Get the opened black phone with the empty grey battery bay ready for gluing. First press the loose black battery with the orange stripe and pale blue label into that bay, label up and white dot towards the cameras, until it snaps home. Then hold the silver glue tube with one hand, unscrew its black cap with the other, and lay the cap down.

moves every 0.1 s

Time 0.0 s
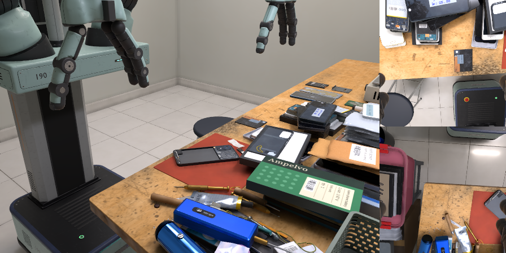C524 R456543392500600500564500577152t500408677i515590678m485590678e389427427 L562538491500600500436500423152t500592677i515409678m485409678e499436546

hold
R503503500500498499500t500504500i500497500m500497500 L497506499t500496500i500504500m500504500
R507507499499495498500t500507500i500493500m500493500 L492515496t500493500i500508500m500508500
R513513498498492496500t500510500i500490500m500490500 L485528492t500490500i500510500m500510500
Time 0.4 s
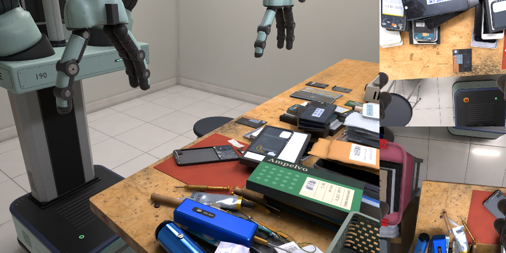C524 R458545392502600499560499580149t500414677i515585679m485585679e390427426 L560542490500600500436500423149t500587677i515416678m485416678e500436545

R518517497497489495500t500510500i500489500m500489500 L479539490t500489500i500510500m500510500
R521521497497486494500t500509500i500490500m500490500 L476545489t500491500i500510500m500510500
R522521497496485493500t500507500i500496500m500496500 L475546489t500493500i500504500m500504500
R522521497496486493500t500502499i500497499m500497499 L478540490t500500499i500504500m500504500
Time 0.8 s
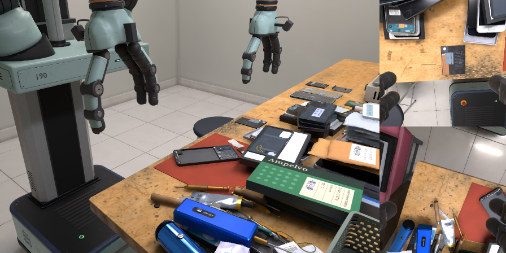C524 R468554391511599496543499590127t500424677i515575679m485575679e394432423 L550561486500600500436500423128t500576677i515425678m485425678e501439540

R522521497496486493500t500500501i500496500m500496500 L483530492t500501500
R519519497497488494500t500496500i500500499m500500499 L490518495t500499500
R514514498498491495500t500500499i500500499m500500499 L495508498t500499501
R508508499499494496500t500504500i500498500m500498500 Lt500492502i500506501m500506501
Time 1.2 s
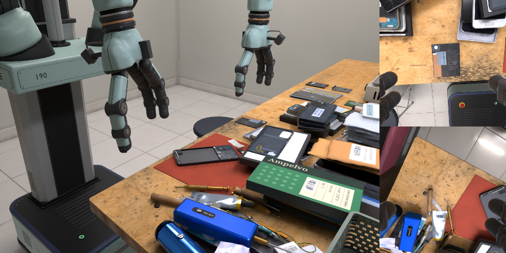C524 R475561390519598495528500596127t500423677i515573678m485573678e397437419 L546568484500600500436500423126t500576677i515427678m485427678e502442536

Rt500512501i500491501m500491501 Lt500499500i500500499m500500499
Rt500502500i500500501m500500501 Lt500495500i500503500m500503500
Lt500502498i500497499m500497499
R500500500i500501500m500501500 Lt500502499i500500499m500500499
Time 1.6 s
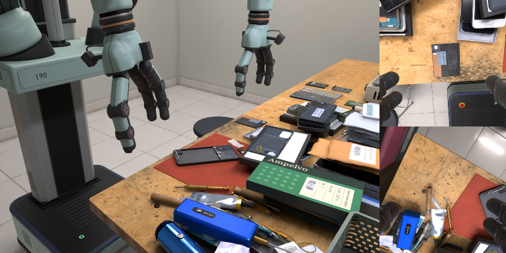C524 R475561389520598495527500596121t500427677i515571679m485571679e397437418 L546568484500600500436500423121t500572677i515429678m485429678e502442536

Rt500501499i500495499m500495499 L500502500t500500499i500503500m500503500
Rt500506499i500491499m500491499 L501505499t500495500i500508500m500508500
Rt500509500i500489500m500489500 L501509499t500491500i500510500m500510500
Rt500511500i500489500m500489500 L501512499t500489500i500511500m500511500
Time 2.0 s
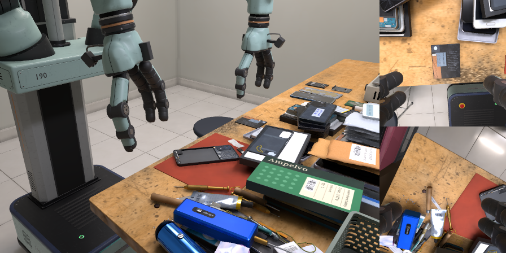C524 R475561389520598495527500596105t500433676i515561678m485561678e397437418 L546570483500600500436500423108t500567677i515437678m485437678e502443536

Rt500509500i500488500m500488500 L501514498t500491500i500511500m500511500
Rt500507500i500488500m500488500 L502515498t500493500i500512500m500512500
Rt500506500i500488500m500488500 L502515498t500494500i500512500m500512500
Rt500507500i500488500m500488500 L501515498t500494500i500512500m500512500
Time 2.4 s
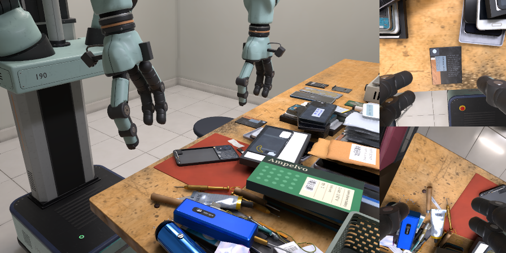C524 R475561389520598495527500596082t500442676i515547678m485547678e397437418 L547577483500600500436500423086t500558677i515450678m485450678e504447533

Rt500508500i500488500m500488500 L501515498t500492500i500512500m500512500
Rt500509500i500495500m500495500 L501515498t500492500i500510500m500510500e506510497
Rt500510500i500495500m500495500 L501515497t500491500i500505500m500505500e507511497
Rt500511500i500498500m500498500 L502515497t500490500i500504500m500504500
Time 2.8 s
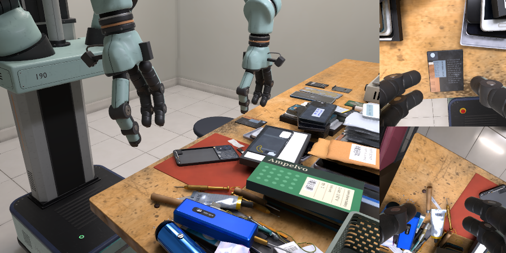C524 R475561389520598495527500596063t500453676i515539678m485539678e397437418 L548583481500600500436500423066t500549677i515460678m485460678e507451531

Rt500502500i500497500m500497500 L501514498t500489500
Rt500508499i500491499m500491499 L500513499t500495499i500506499m500506499
Rt500502500i500499500m500499500 L500509499t500499500i500501500m500501500
Rt500501500 L500507499t500499500
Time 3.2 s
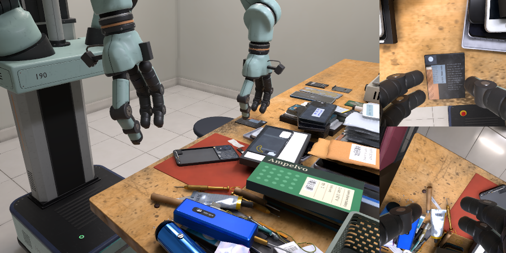C524 R475561389520598495527500596052t500460676i515534678m485534678e397437418 L548588481500600500436500423055t500542676i515464677m485464677e508455529

Rt500501500i500504500m500504500 L500505499t500495500i500502500m500502500
Rt500502500 L500504500t500488498i500508499m500508499
L500504500t500499500i500499500m500499500
L500504500
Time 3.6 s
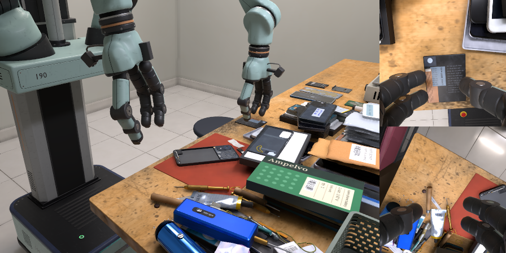C524 R475561389520598495527500596054t500461676i515537678m485537678e397437418 L548590481500600500436500423046t500535676i515467677m485467677e509456529

L500504500t500505501
L500504500
L500504500
L500503500
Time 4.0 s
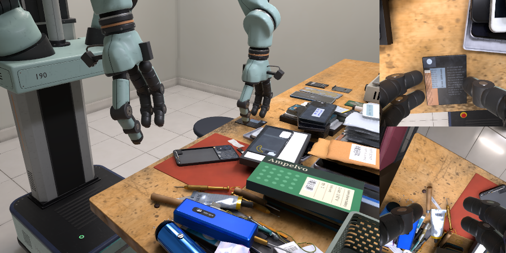C524 R475561389520598495527500596054t500461676i515537678m485537678e397437418 L548592481500600500436500423053t500539676i515463678m485463678e509457528

L500502500
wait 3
L500500500
L500501500
L500503500
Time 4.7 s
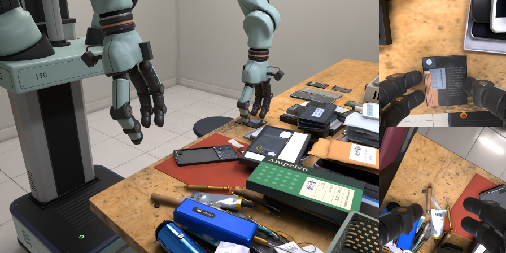C524 R475561389520598495527500596054t500461676i515537678m485537678e397437418 L548592481500600500436500423053t500539676i515463678m485463678e509458528

L500504500
L500504500
L500504501
L500505501
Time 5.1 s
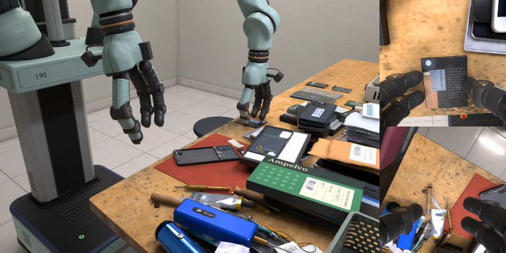C524 R475561389520598495527500596054t500461676i515537678m485537678e397437418 L548594481500600500436500423053t500539676i515463678m485463678e510459528

L500500500
Lt500501501i500499501m500499501
hold
hold
hold
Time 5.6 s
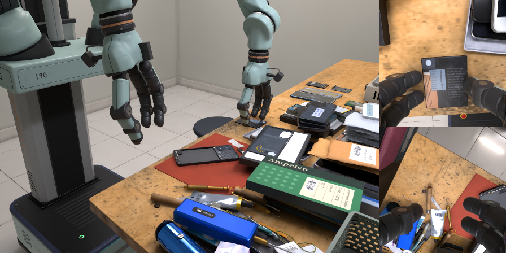C524 R475561389520598495527500596054t500461676i515537678m485537678e397437418 L548593481500600500436500423054t500539677i515462678m485462678e510459528

hold
Lt500497500i500504500m500504500
Lt500495500i500506500m500506500
L500501501t500495500
Lt500495500i500506500m500506500
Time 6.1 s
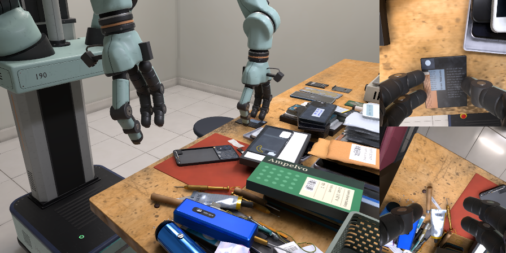C524 R475561389520598495527500596054t500461676i515537678m485537678e397437418 L548593481500600500436500423048t500537677i515466679m485466679e510459528

Lt500494500i500500499m500501500
hold
L500501500t500494500
Lt500494499
Lt500494499
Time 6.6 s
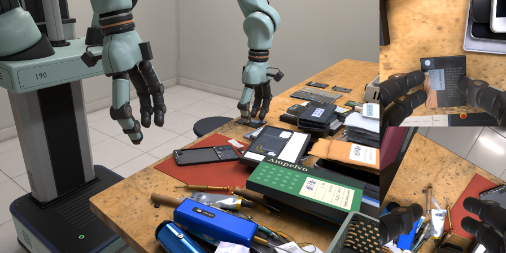C524 R475561389520598495527500596054t500461676i515537678m485537678e397437418 L548593481500600500436500423043t500532677i515466678m485466679e510458528

Lt500497499i500501500m500503499
Lt500494498i500504499m500507498
Lt500490497i500507499m500510498
L500502501t500489497
hold
Li500506499
